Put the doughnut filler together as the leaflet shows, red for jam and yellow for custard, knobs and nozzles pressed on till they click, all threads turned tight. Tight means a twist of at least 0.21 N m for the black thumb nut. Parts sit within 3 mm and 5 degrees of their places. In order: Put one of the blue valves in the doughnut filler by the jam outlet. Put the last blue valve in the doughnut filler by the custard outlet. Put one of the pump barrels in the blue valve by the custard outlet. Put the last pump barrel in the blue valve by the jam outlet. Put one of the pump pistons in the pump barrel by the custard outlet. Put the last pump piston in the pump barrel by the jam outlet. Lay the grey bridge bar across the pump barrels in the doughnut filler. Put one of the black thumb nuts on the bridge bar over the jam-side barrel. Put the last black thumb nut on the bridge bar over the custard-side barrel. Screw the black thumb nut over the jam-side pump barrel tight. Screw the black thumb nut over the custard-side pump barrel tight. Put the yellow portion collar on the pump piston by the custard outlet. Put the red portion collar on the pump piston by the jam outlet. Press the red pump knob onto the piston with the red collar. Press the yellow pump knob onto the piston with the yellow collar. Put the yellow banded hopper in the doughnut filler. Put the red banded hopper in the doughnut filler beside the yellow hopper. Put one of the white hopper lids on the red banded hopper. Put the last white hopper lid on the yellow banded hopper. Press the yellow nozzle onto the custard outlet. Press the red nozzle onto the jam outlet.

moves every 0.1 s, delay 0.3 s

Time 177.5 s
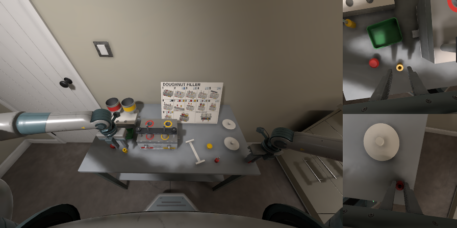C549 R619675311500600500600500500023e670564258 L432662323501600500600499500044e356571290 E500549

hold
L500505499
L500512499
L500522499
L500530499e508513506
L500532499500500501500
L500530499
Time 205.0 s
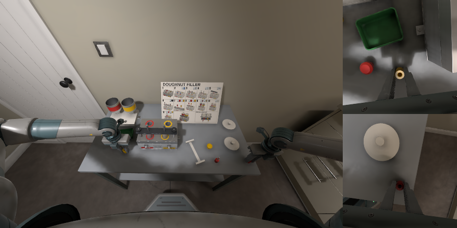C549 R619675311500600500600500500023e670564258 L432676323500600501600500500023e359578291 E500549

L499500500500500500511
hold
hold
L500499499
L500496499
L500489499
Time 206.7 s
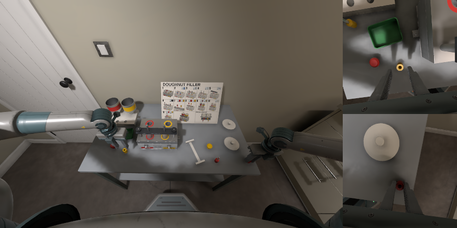C549 R619675311500600500600500500023e670564258 L432661323500600500600500501046e357571291 E500549

L500512499
L500523499
L500530499
L500532499
L500529499
L500522499
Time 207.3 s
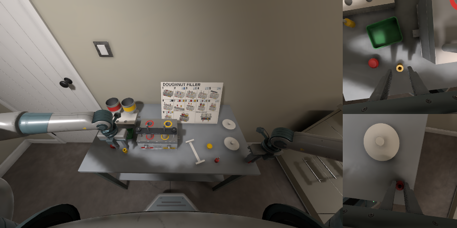C549 R619675311500600500600500500023e670564258 L432664323500600500600500500046e357572291 E500549

L500515499
hold
hold
hold
hold
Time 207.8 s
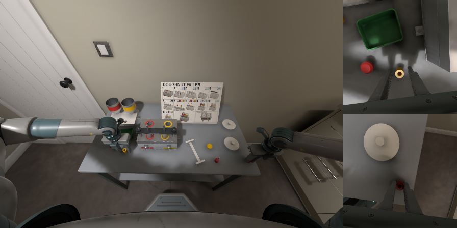C549 R619675311500600500600500500023e670564258 L432675323500600500600500500046e359578292 E500549

L499500499500500500460
L499500499500500500460
L499499499500500500460
hold
hold
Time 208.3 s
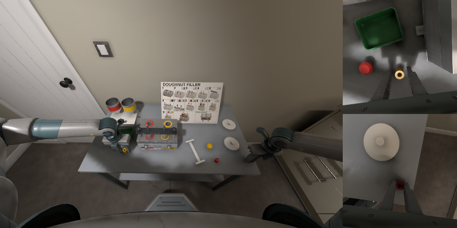C549 R619675311500600500600500500023e670564258 L432676323500600500600500500025e359578292 E500549

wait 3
L500495499
L500490499
L500485499
L499484499
L499488500
hold
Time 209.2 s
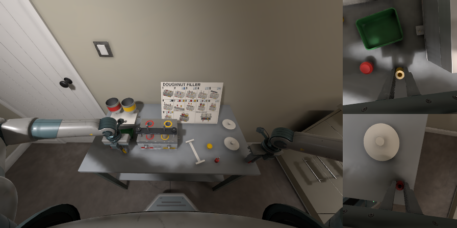C549 R619675311500600500600500500023e670564258 L432675323500600500600500500023e359577292 E500549

hold
hold
hold
L500503499
L500507499
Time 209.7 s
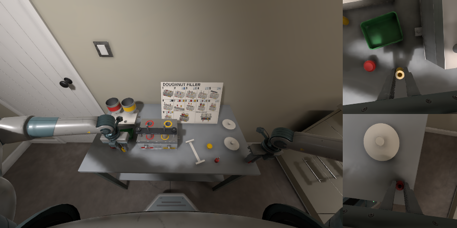C549 R619675311500600500600500500023e670564258 L432671323500600500600500500023e358576291 E500549

L499511499
L499512499
L499511499501500499500
L500508499
hold
hold
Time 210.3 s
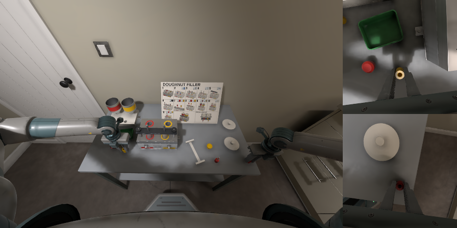C549 R619675311500600500600500500023e670564258 L432674323500600500600500500023e359577291 E500549

hold
L499500499
hold
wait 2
L500499499500500500511
hold
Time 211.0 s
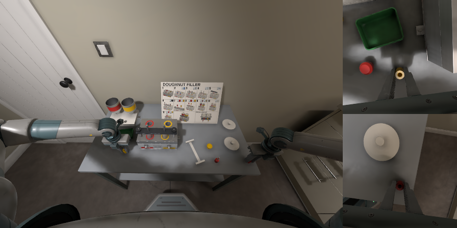C549 R619675311500600500600500500023e670564258 L432676323500600501600500500023e359578291 E500549

hold
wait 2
L500493499
L500485499500500500510
L499472499e496483501
L499462499500500500510
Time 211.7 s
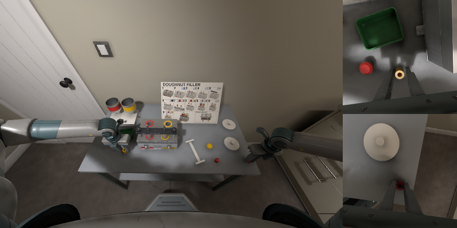C549 R619675311500600500600500500023e670564258 L432676323500600501600500500034e359578291 E500549

L499462500
L500469499499500500500
L499480499
hold
hold
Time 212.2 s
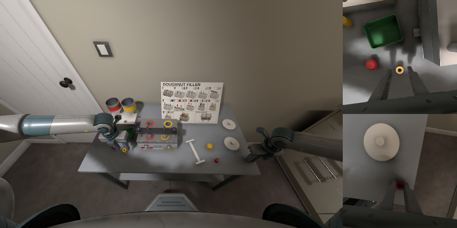C549 R619675311500600500600500500023e670564258 L432666323500600501600500500046e357572291 E500549

hold
hold
L500505499
L500512499
L500523499
L499531499
